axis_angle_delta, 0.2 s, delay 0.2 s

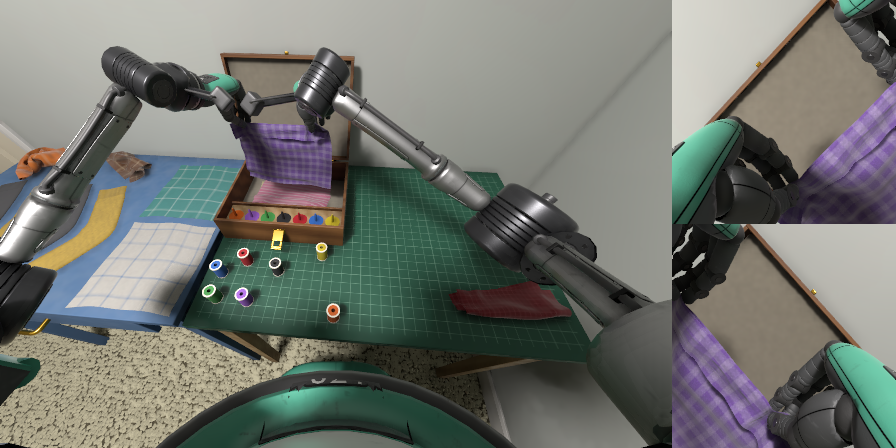R 607 59 284, 38 0 -92, 90 24 37, 0, tips 15 39 125, 21 52 126, 4 50 125, -12 47 122, -28 49 109. L 616 216 286, 37 -3 -93, -88 30 -36, 0, tips 16 -43 123, 21 -57 125, 5 -55 124, -13 -51 122, -28 -53 109. Base. Head 0 48. Camera 108 0 549, 61 0 -79, 0 -100 0

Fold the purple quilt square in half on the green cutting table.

right position: 0.2 0.0 -2.2; rotation: 0.68 -0.58 -0.44 0.1; thumb: 0.1 1.0 -0.3; index: 0.0 -0.7 -0.3; middle: 0.0 -0.1 -0.1; ring: 0.0 0.0 0.0; little: 0.0 0.0 0.0
left position: 0.2 0.0 -2.1; rotation: -0.54 -0.55 0.64 0.1; thumb: 0.0 -0.4 -0.1; index: -0.1 0.3 -0.1; middle: 0.0 0.0 0.0; ring: 0.0 0.0 0.0; little: 0.0 0.0 0.0
base: 0.0 0.0 0.0
